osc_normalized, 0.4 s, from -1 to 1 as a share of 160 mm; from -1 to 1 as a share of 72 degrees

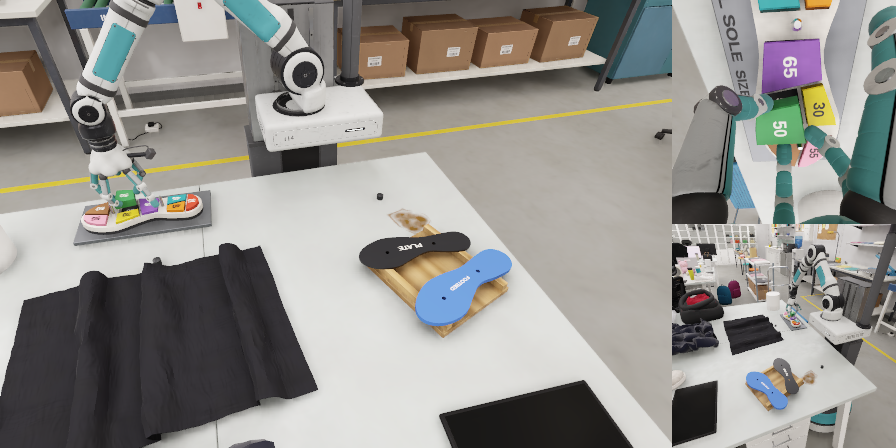R 123 -499 81, 0 0 -100, 52 -86 0, 47, tips 0 -31 147, 103 -34 137, 18 25 146, -19 26 146, -103 -33 136. Base. Camera 1130 -211 765, -72 22 -66, 28 96 2

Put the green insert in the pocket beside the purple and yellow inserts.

[0.000, 0.000, -0.103, 0.000, 0.000, 0.000, 0.59, 0.000, 0.000, 0.000, 0.000, 0.000, 0.000, 0.000, 0.000, 0.000, 0.006, 0.001, -0.001, 0.000, 0.000, 0.000, 0.000, 0.000, 0.000]
